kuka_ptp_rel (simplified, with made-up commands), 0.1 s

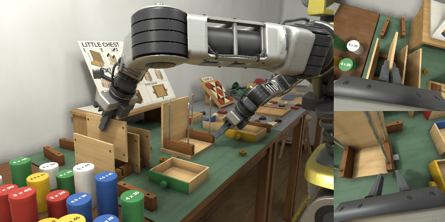R joints 52 37 -92 133 10 -92 -90, 369 -86 56, 65 5 -76, 8 -100 0, 34. L joints 102 64 -114 106 63 -52 -126, 540 316 149, 57 1 -82, 1 -100 0, 5. Torso joints 437. Base. Camera -81 825 383, 59 -77 -23, -79 -61 0

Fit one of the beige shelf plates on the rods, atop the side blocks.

R: PTP_REL {A1 1.29, A2 3.53, A3 0.11, A4 1.32, A5 3.24, A6 5.39, A7 -3.79}
L: PTP_REL {A1 2.98, A2 0.19, A3 0.11, A4 1.72, A5 0.64, A6 -2.12, A7 -0.72}
L: GRIP(0.1)
